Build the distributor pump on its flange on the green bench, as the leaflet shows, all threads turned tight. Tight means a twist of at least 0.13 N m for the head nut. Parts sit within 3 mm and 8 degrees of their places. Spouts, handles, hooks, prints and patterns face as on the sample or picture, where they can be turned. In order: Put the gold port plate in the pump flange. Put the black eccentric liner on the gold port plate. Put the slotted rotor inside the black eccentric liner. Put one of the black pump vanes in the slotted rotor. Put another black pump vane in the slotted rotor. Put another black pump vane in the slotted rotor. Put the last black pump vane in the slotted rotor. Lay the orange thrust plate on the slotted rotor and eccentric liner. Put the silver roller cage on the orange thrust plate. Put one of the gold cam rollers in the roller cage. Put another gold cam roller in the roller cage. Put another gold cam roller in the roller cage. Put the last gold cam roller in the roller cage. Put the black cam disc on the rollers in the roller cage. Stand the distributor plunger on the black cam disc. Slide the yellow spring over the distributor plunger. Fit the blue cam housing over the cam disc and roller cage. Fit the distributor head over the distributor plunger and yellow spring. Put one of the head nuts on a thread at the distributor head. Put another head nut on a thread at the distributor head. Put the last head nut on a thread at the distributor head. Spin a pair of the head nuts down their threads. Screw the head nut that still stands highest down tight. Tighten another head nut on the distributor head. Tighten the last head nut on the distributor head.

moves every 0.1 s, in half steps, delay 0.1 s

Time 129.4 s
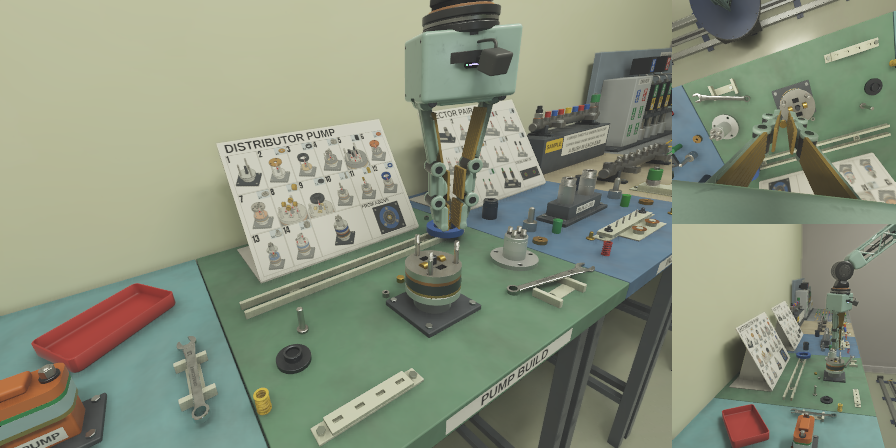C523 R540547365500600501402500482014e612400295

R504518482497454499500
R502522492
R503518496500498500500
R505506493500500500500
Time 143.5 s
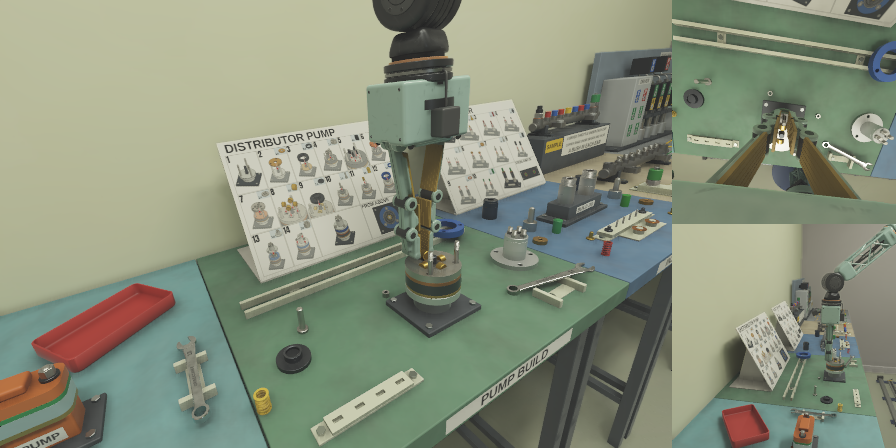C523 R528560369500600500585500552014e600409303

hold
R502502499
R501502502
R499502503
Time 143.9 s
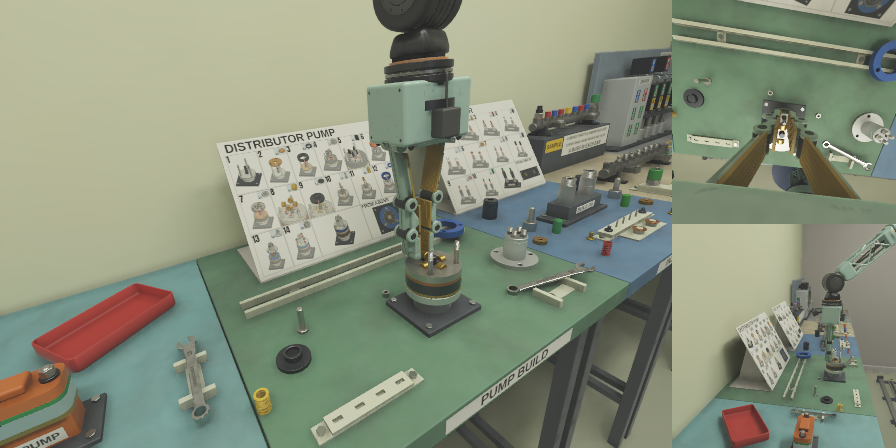C523 R528560369500600500585500552014e600409303

hold
hold
hold
R500500500501500502504
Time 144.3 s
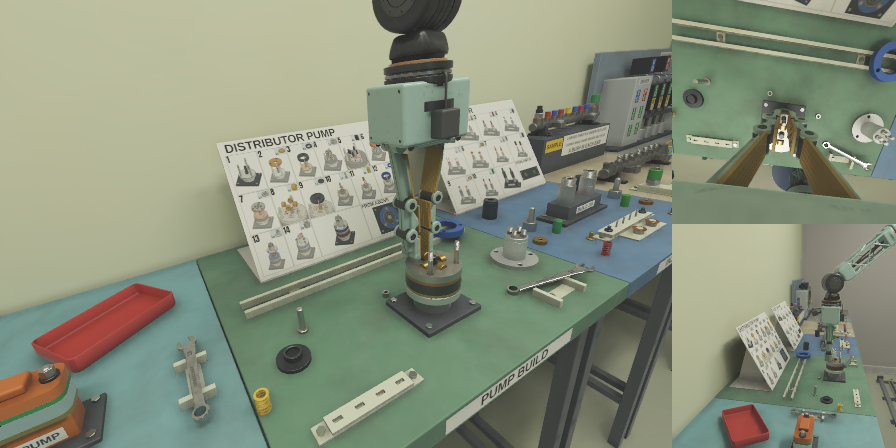C523 R528560369500600500585500552014e600409303

hold
hold
hold
hold
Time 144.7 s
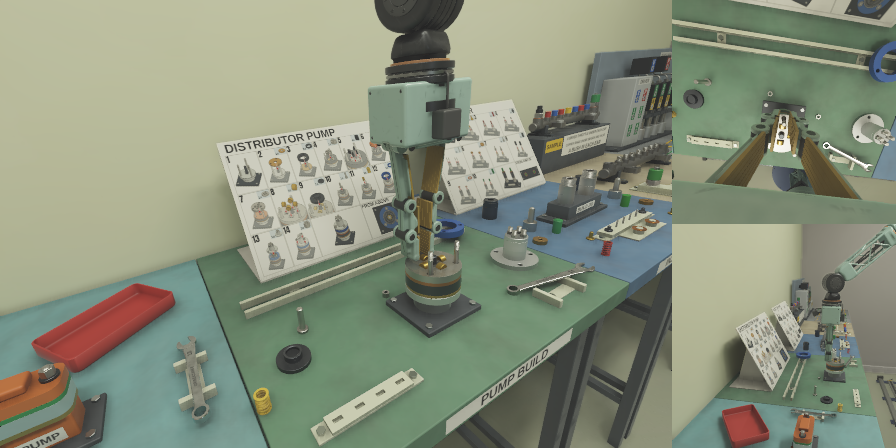C523 R528560369500600501585500552018e600409303

hold
R500478500
R499456498
R498442496
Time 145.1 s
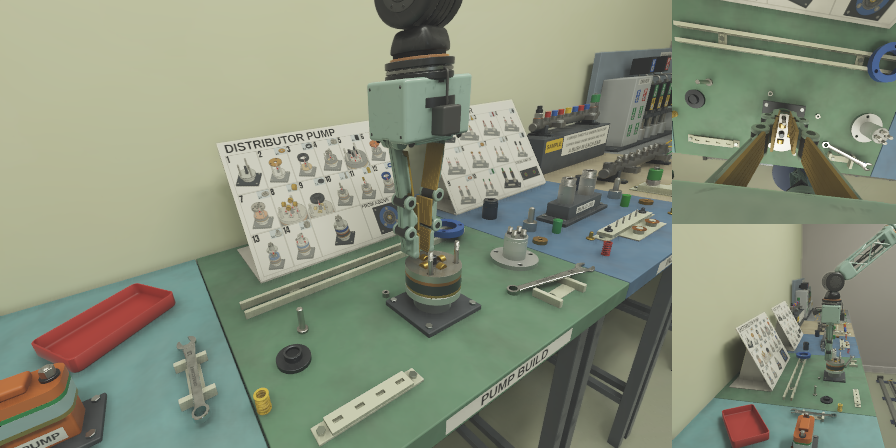C523 R528557369500600501585500552018e601409303

R491448496
R465462478
R436478457499500498526
R407496441
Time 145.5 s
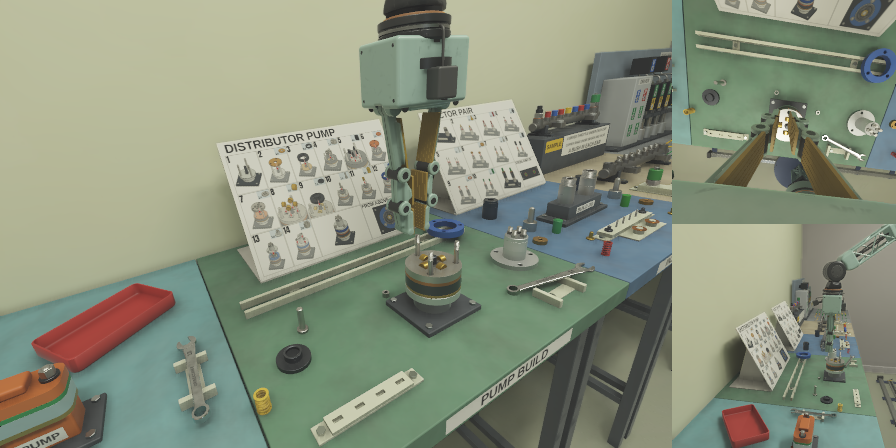C523 R523547366499600501585500552018e603406299

R394506432
R386512427498498501500
R388520426
R394530429
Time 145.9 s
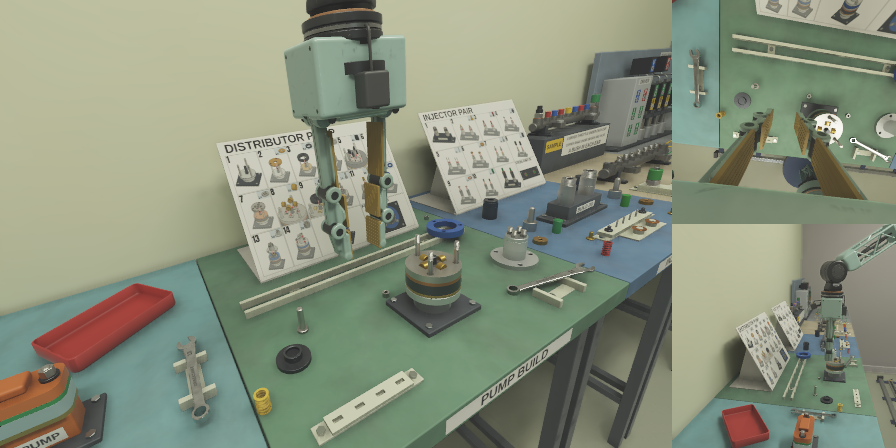C523 R501548352501600500585499552044e591410294

R402542434
R420554447
R438560460
R460566476
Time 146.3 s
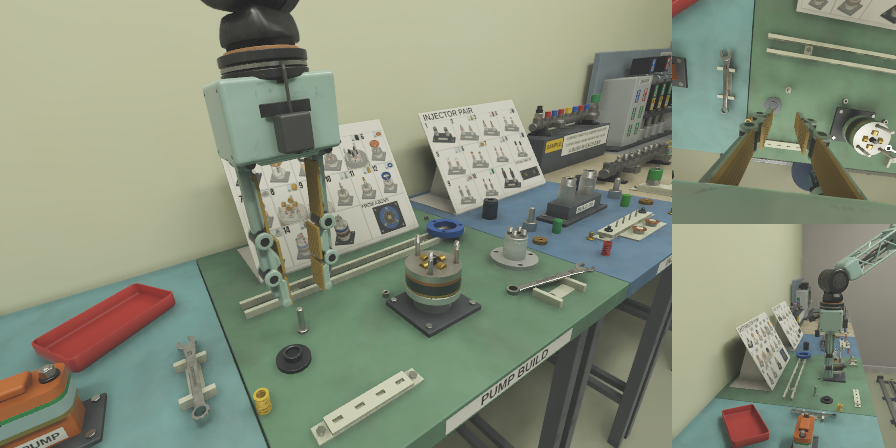C523 R482557340502600500585498552044e576419290

R476570485
R490554494
R497532499
R501510502
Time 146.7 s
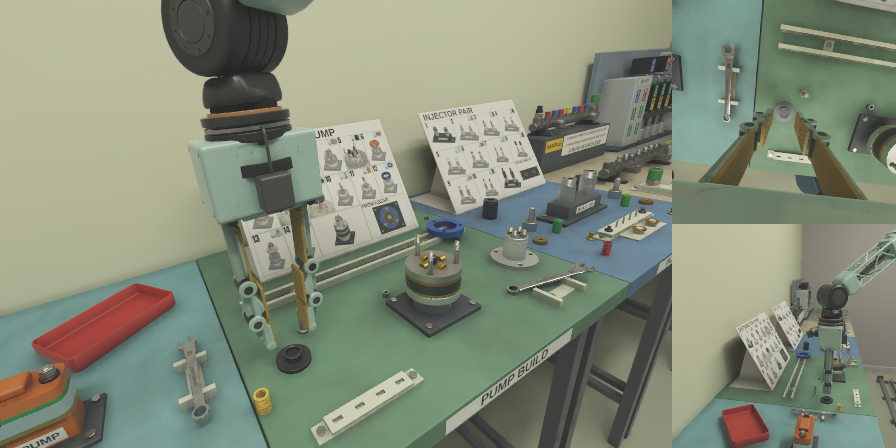C523 R478570337501600500585499553044e568425291

hold
hold
hold
R500518500
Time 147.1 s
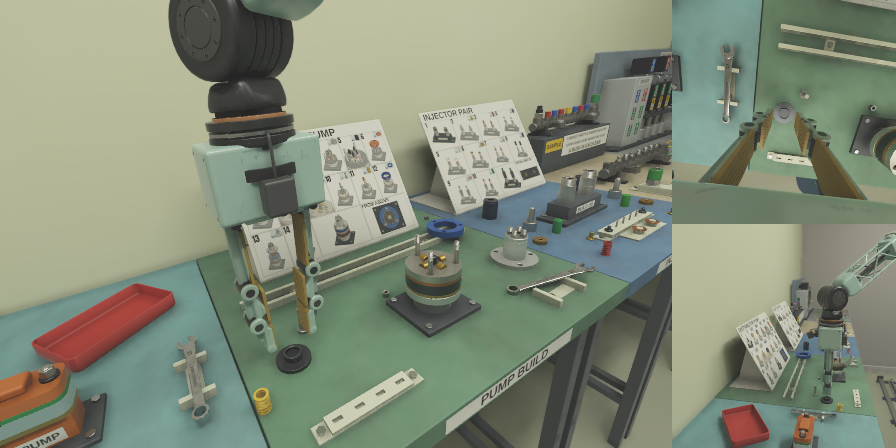C523 R478570337500600500585500553044e568425291

R498536501
R498544501
R500536500500500500476
R500520500
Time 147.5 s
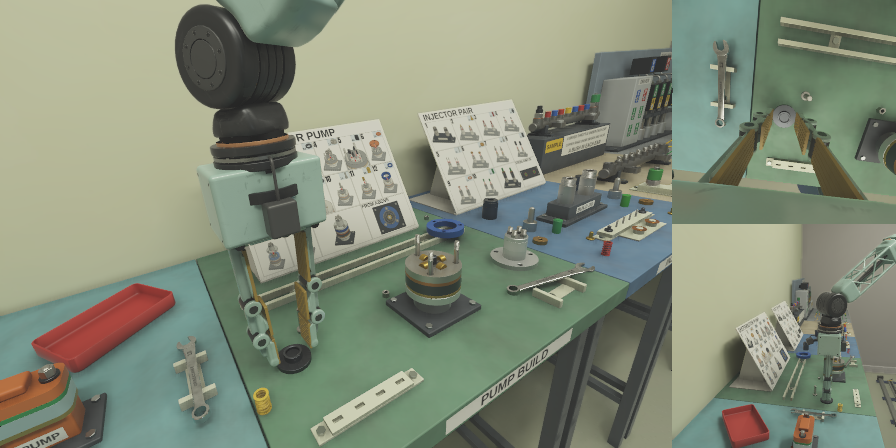C523 R478577337500600500585500553044e566428293

hold
hold
hold
hold
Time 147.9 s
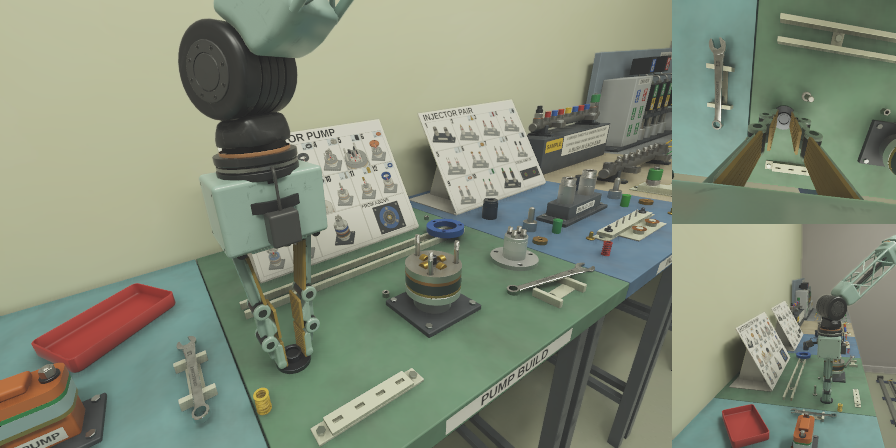C523 R478579337500600500585500553025e565429293

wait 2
R501480502
R505456502
R520428508
R536414517
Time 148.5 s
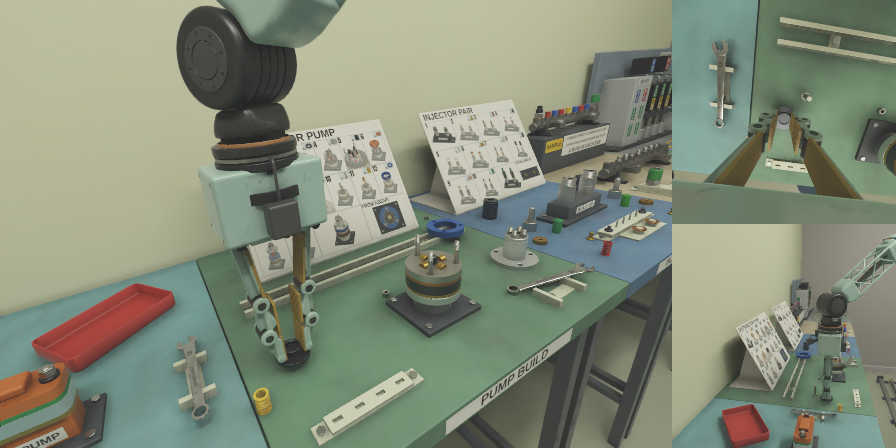C523 R478575337500600500585500553025e567427292

R558412528
R578422536
R593438543
R602444548
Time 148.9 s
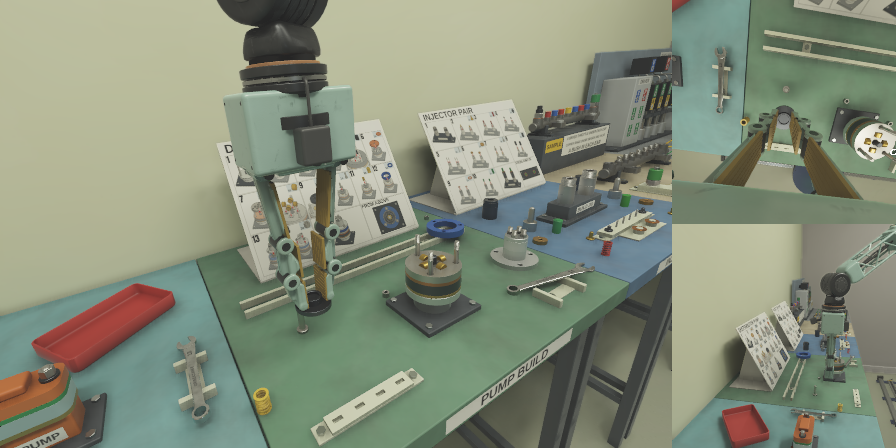C523 R489558342499600500585501553025e580416291

R608452549501502497500
R609460551
R609468551
R603478549
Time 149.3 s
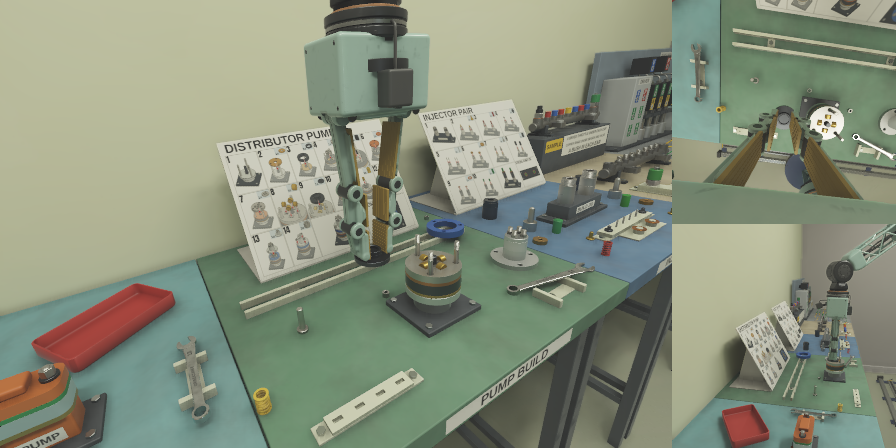C523 R511547352497600500585502552025e597406292

R588494542
R570510533
R543534520
R521548509
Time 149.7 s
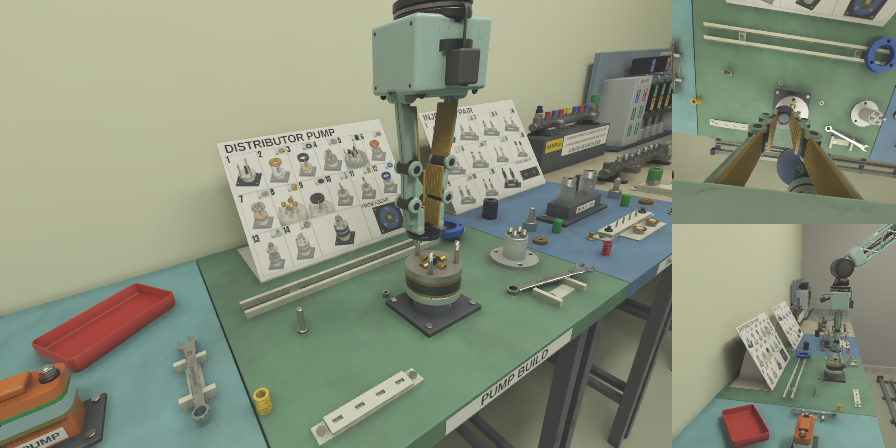C523 R530545361498600500585502552025e608401294

R504544503
R502526499501500497500
R500508500
hold
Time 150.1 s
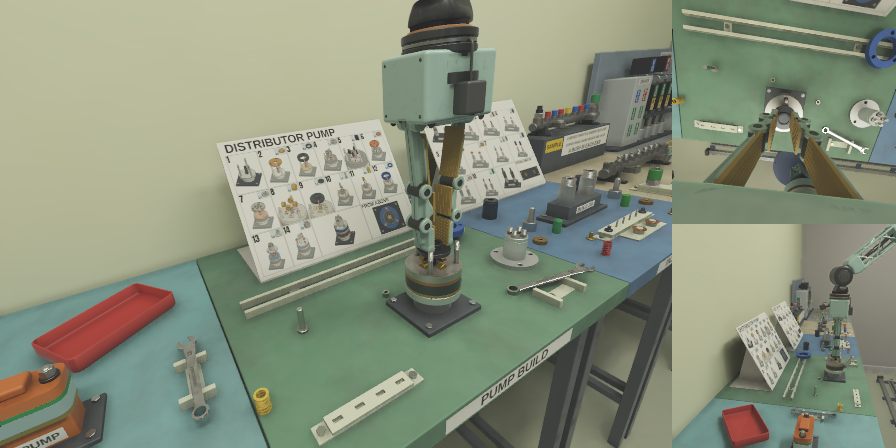C523 R532553362500600500585500552025e606403296

R500500500
hold
hold
R498506501
R498512501
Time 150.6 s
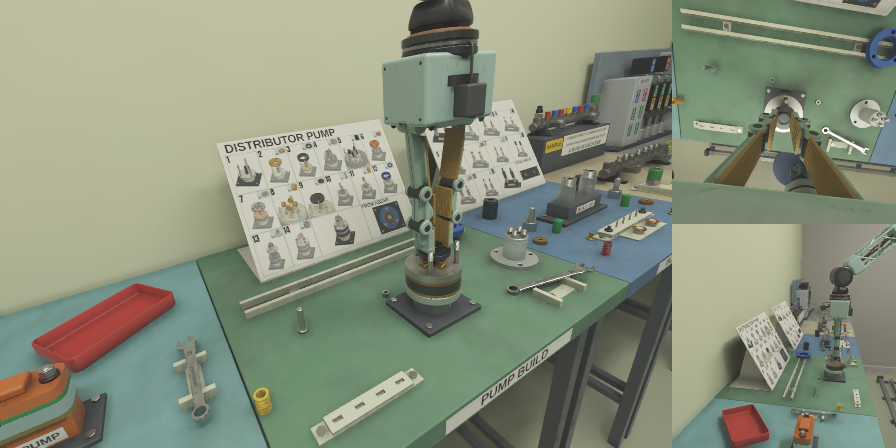C523 R532554362500600500586500552025e606403296

R498516501
R500512500
hold
R500502500
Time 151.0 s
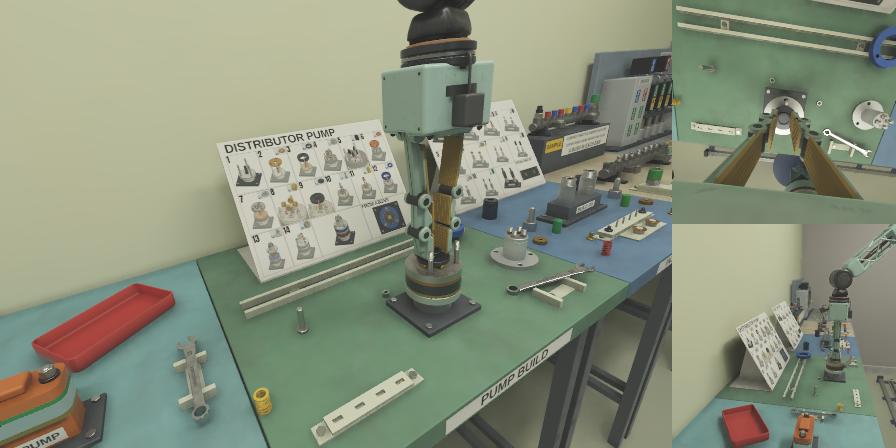C523 R532556362500600500586500552025e605404297

hold
hold
R500502500500500500510
R500502500500500500509
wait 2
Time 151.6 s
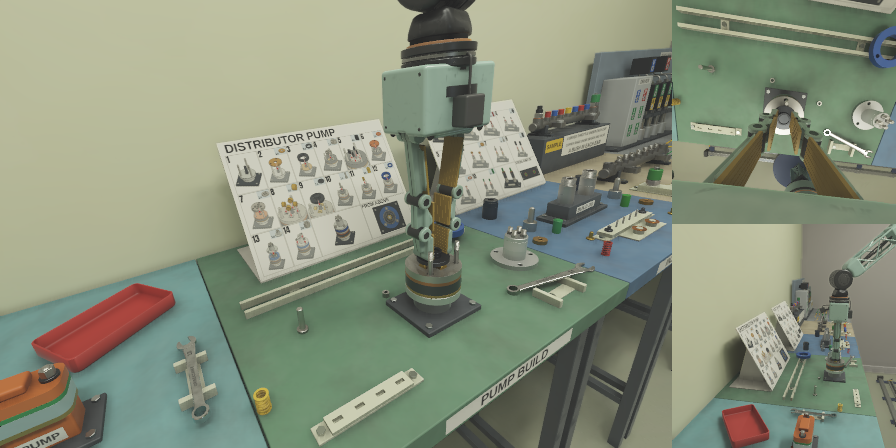C523 R532556362500600500586500552025e605404297

hold
hold
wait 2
R500480500
R497462499
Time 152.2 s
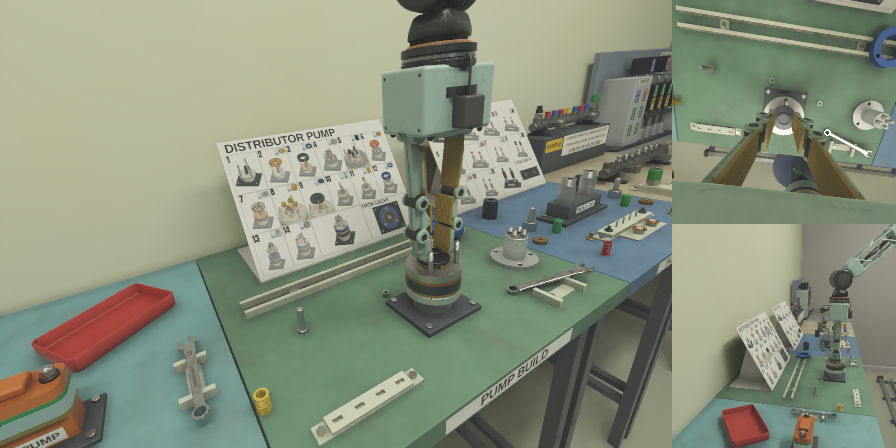C523 R532556362500600500586500552034e605404298

R489454497
R471462497
R438476490
R401488485500500500494
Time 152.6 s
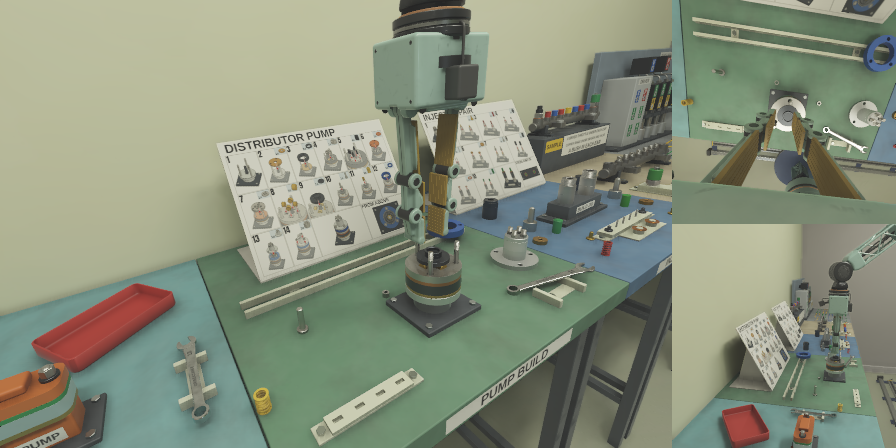C523 R528548362500600500586500552034e606403295

R376504480
R372510480
R372520480
R374526481499498503500
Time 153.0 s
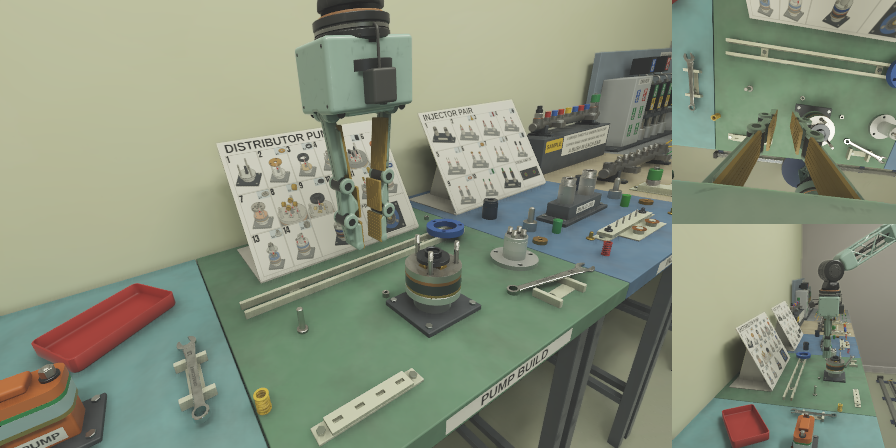C523 R503548358501600500586499552028e592411296

R389536482
R408546485
R435556489
R459560495
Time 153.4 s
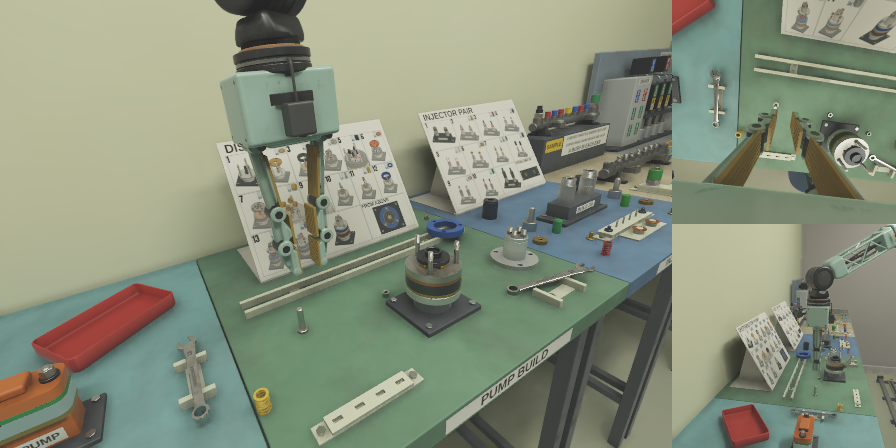C523 R482555355502600500585499552028e575423298

R480548497
R493530499
hold
R500504500
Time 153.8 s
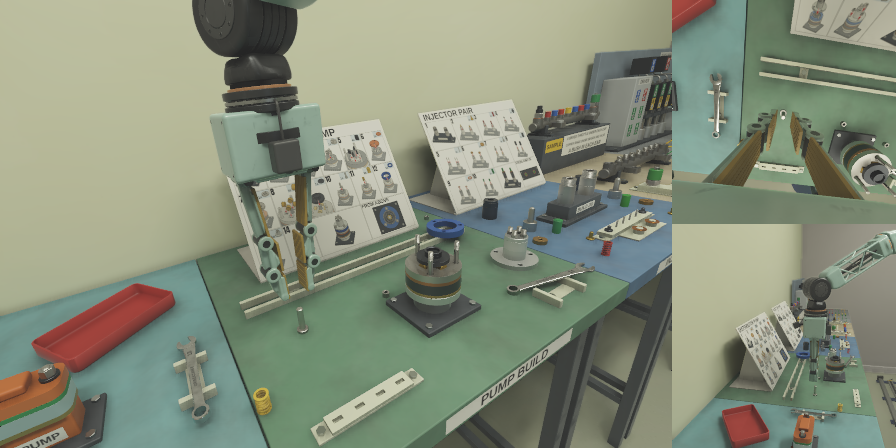C523 R478564354501600500585499552028e569429300

hold
hold
R500514500
R498526501
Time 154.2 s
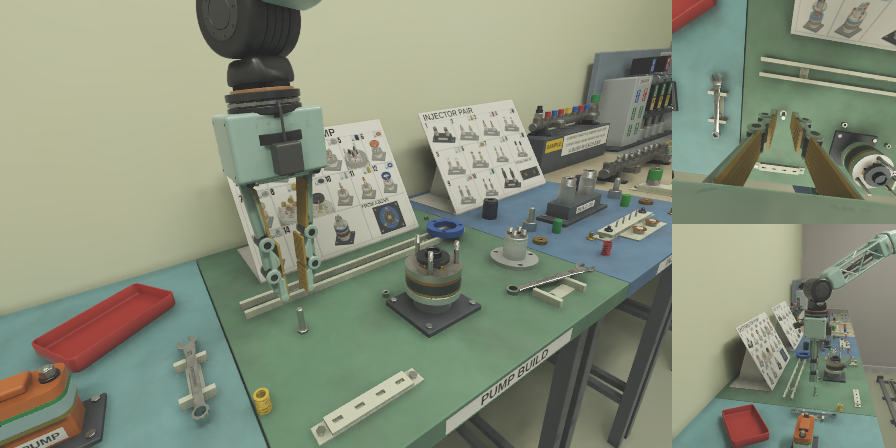C523 R478564354500600500585500552028e570428300

R498540501
R500540500
R500536500
R500526500500500500479
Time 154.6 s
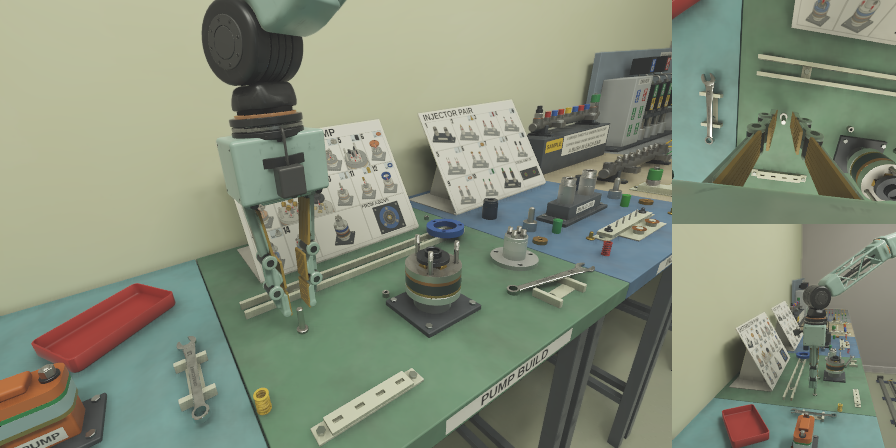C523 R478572354500600500585500552028e567431301

R500512500
hold
hold
hold
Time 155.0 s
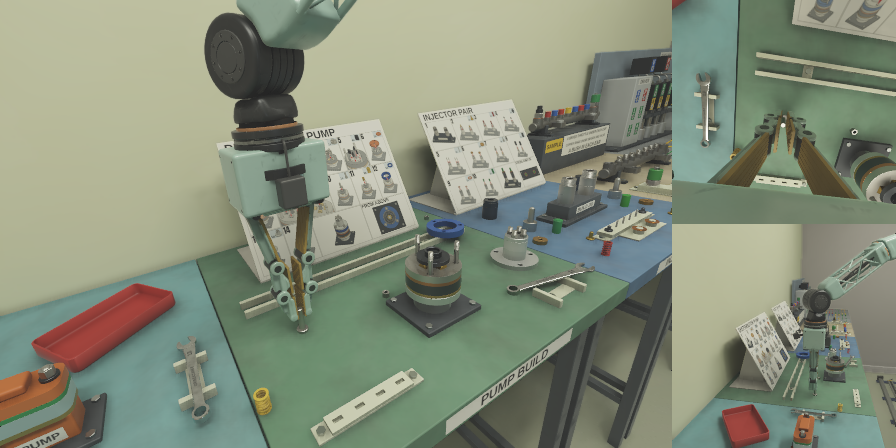C523 R478574354500600500585500552009e566432302

hold
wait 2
R502482499
R509462500
R532440505
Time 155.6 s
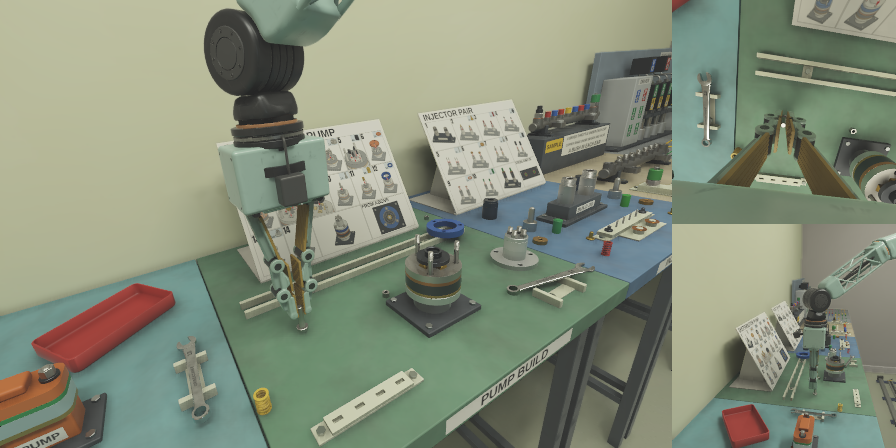C523 R478572354500600500585500552008e567431301

R557432513
R582428518500500500500
R596434519
R606442521
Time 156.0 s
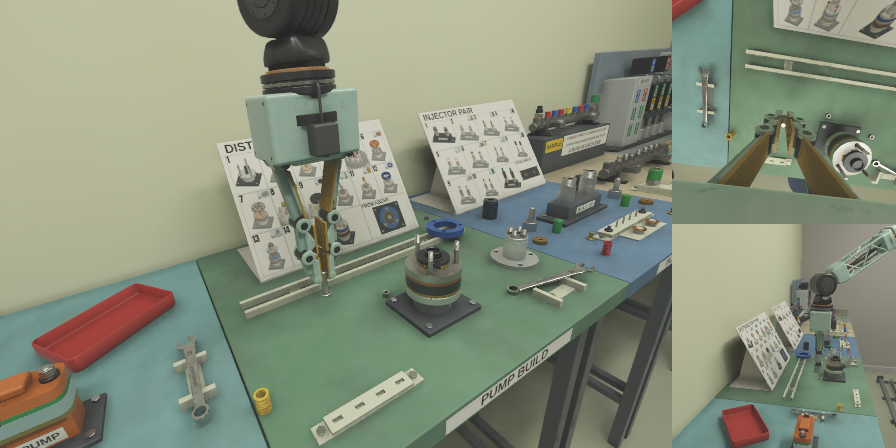C523 R491558356499600500585501552008e578421299

R609444521
R612448520
R611452520
R599464520
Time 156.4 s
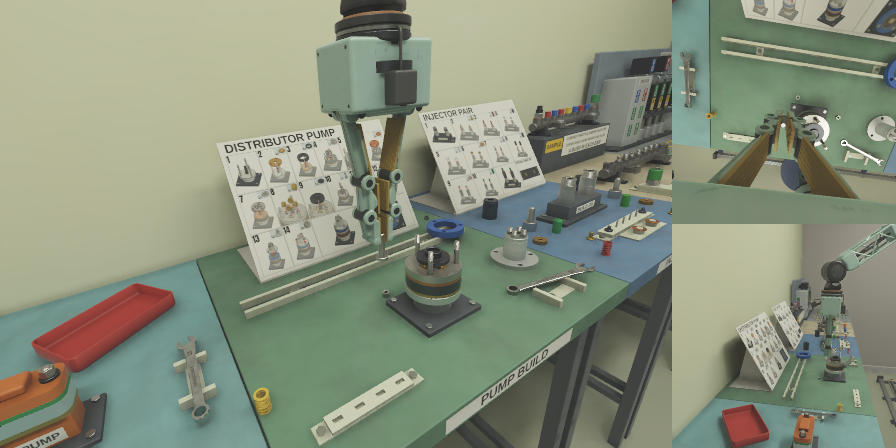C523 R514547360498600500585502552008e596408296

R586476517
R563496512
R539512509
R516522505
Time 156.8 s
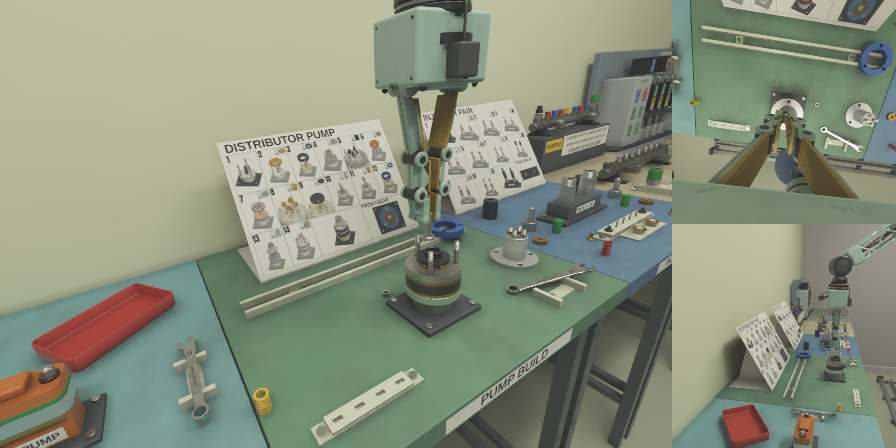C523 R530543363498600500585502552008e608402294

R505520502
hold
R500506500
hold
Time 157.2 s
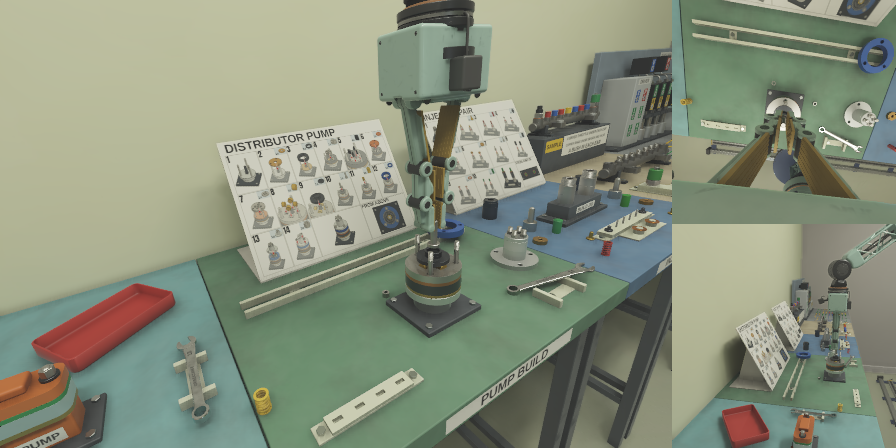C523 R531546364500600500585500552008e608402295

hold
R498506501
R498512501
R498516501
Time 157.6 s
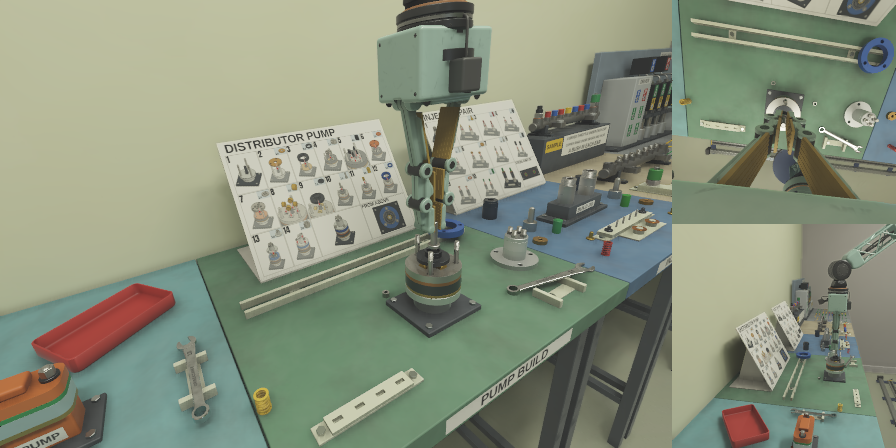C523 R531547364500600500585500552008e607403296

R500512500
hold
hold
R500500500500500500509
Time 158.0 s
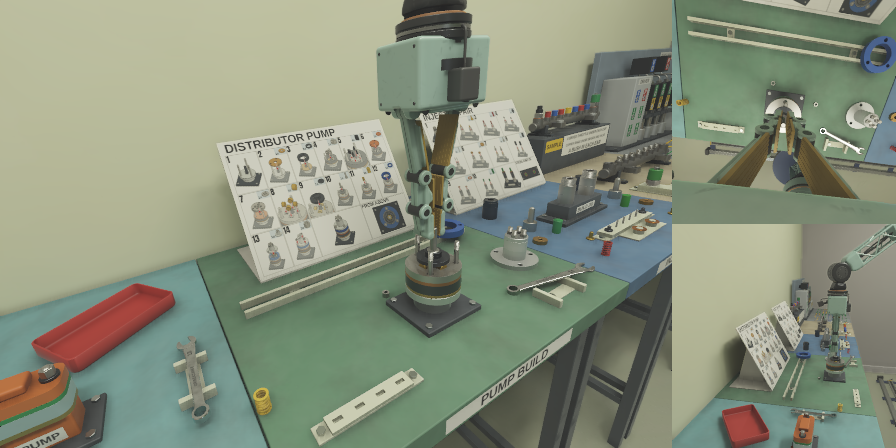C523 R531549364500600500585500552008e606403297

hold
hold
hold
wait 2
R496482497
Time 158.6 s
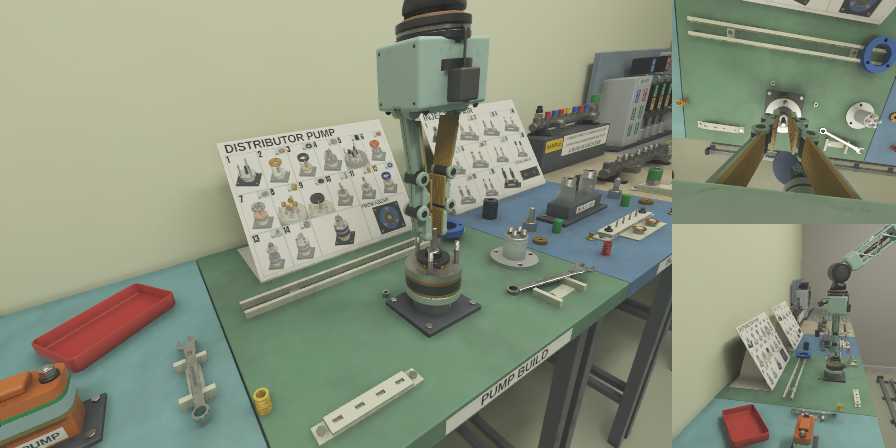C523 R531549364500600500585500552018e606403297

R489466492
R469460476
R442470459500500500517
R418490439
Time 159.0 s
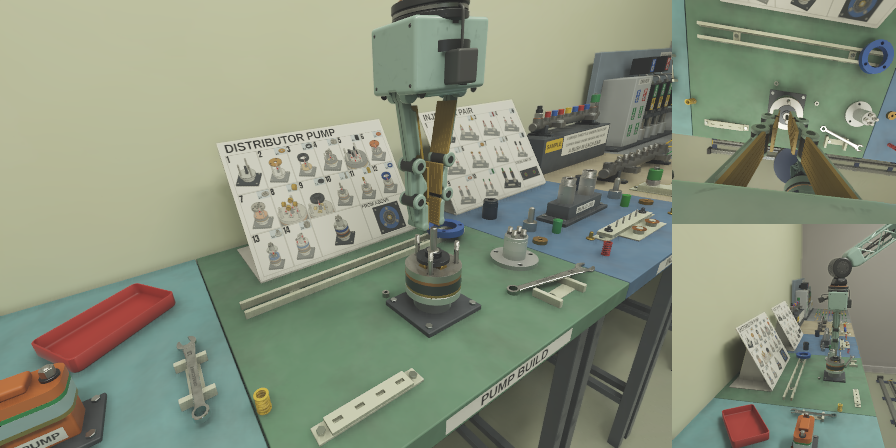C523 R528543362500600500585500552018e607402294

R403510429
R397526426
R399532425
R399538425
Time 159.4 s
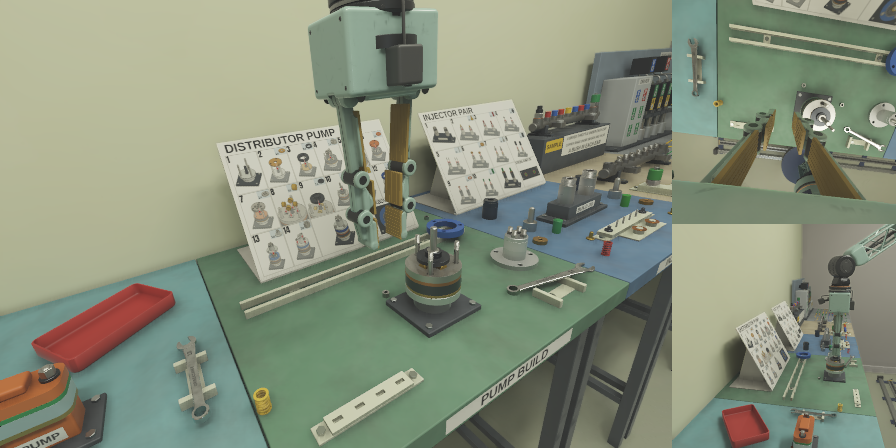C523 R509544348501600501585499552035e596406289

R400542426
R401546428
R404548431
R415548439
